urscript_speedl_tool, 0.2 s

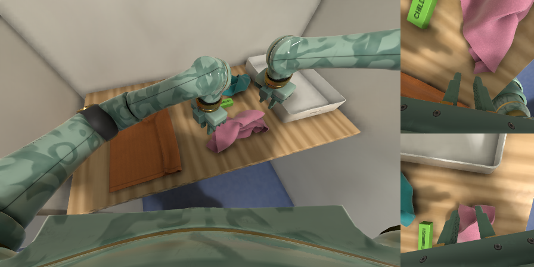R 250 403 369, 21 96 16, 62 0 -79, 30. L 22 418 266, 0 100 -1, 61 -1 -79, 24. Base. Camera 514, 0 86 50, 100 0 0

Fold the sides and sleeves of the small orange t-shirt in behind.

speedl(in_tool([0.000, 0.000, 0.000, 0.00, 0.00, 0.00]), a=5) # right
rq_move(185) # right
speedl(in_tool([0.000, 0.000, 0.000, 0.00, 0.00, 0.00]), a=5) # left
rq_move(199) # left
set_base([0.013, -0.070, 0.38])
